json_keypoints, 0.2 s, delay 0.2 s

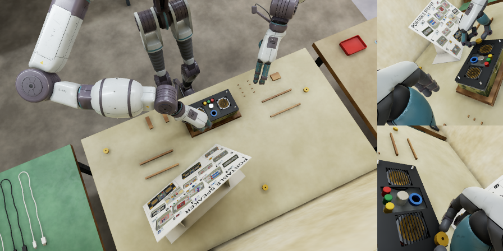R 537 -97 74, 0 -3 -100, 72 70 -2, 13, tips 23 34 133, 28 80 135, 9 54 85. L 445 243 192, 1 1 -100, -81 58 0, 119, tips 21 14 152, 29 -129 154, 6 -130 155. Base. Camera 861 -262 1185, -29 12 -95, 41 91 -1
{"right": {"points": [537.0, -93.3, 193.8, 525.3, -108.0, 74.1, 548.9, -85.0, 73.5], "thumb": [23.3, 34.0, 132.9], "index": [28.1, 80.1, 135.5], "middle": [8.8, 54.3, 85.2]}, "left": {"points": [444.7, 241.8, 312.3, 388.9, 283.2, 192.3, 501.9, 202.2, 192.4], "thumb": [20.9, 14.4, 151.6], "index": [29.4, -129.5, 153.6], "middle": [5.7, -130.4, 154.5]}, "base": [0.0, 0.0, 0.000]}

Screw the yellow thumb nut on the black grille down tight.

{"right": {"points": [537.2, -93.2, 193.8, 528.7, -104.8, 74.1, 545.9, -88.1, 73.7], "thumb": [8.6, 40.2, 133.0], "index": [40.5, 72.8, 135.6], "middle": [8.8, 54.3, 88.0]}, "left": {"points": [445.0, 241.9, 312.3, 389.2, 283.3, 192.3, 502.2, 202.4, 192.3], "thumb": [21.0, 14.8, 151.8], "index": [29.4, -129.6, 153.9], "middle": [5.7, -130.5, 154.5]}, "base": [0.0, -0.1, 0.000]}
